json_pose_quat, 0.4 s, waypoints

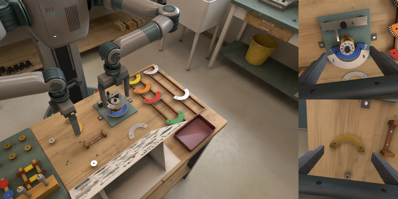R 500 -221 54, 0 0 -100, 100 -2 0, 128. L 541 2 86, 9 0 -100, 0 100 0, 113. Base. Camera 1067 -339 821, -44 48 -76, 66 75 9
{"right": {"position": [0.500, -0.221, 0.054], "rotation": [0.000, 0.714, 0.700, 0.001], "gripper": 0.128}, "left": {"position": [0.541, 0.002, 0.086], "rotation": [0.045, -0.002, 0.999, 0.000], "gripper": 0.113}, "base": [0.000, 0.000, 0.000]}

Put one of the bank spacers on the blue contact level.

{"left": {"position": [0.542, 0.002, 0.042], "rotation": [0.005, -0.002, 1.000, 0.001], "gripper": 0.107}}
